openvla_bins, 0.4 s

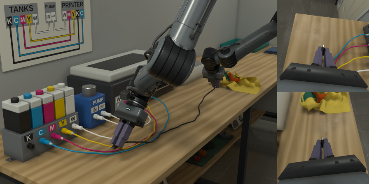R 378 -38 1760, 30 56 78, 88 15 -44, 12. L -65 159 1139, -43 88 -22, -75 -20 63, 12. Base. Camera 570, 0 -95 -30

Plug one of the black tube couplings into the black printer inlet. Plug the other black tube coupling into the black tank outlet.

79 133 102 127 73 110 0 93 126 124 128 183 146 1 128 128 128
